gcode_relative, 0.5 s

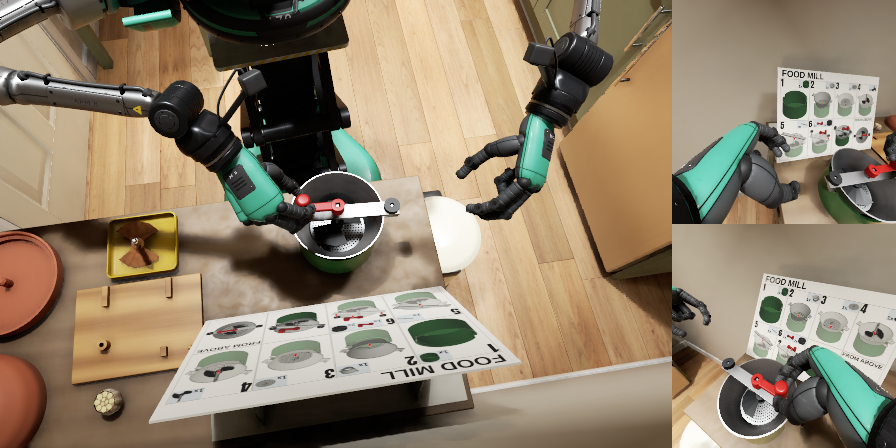R 456 -35 171, -4 55 -84, 100 10 1, 15, tips 14 31 124, 24 60 125, 6 62 125, -10 43 56, -22 42 51. L 503 216 188, -2 -71 -70, -100 3 0, 44, tips 15 -17 124, 23 -76 125, 6 -76 125, -10 -40 66, -21 -39 60. Base. Camera 736 -51 800, -35 9 -93, 24 97 0

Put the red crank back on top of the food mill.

T1 G91 G1 X0.0 Y-0.2 Z0.4 A0.0 B0.0 C0.0 S20.9
T1 M100 (thumb) -0.8 -18.2 4.9
T1 M100 (index) 1.2 9.7 2.4
T1 M100 (middle) 0.2 12.3 3.5
T2 G91 G1 X0.0 Y0.0 Z0.0 A0.0 B0.0 C0.0 S43.7
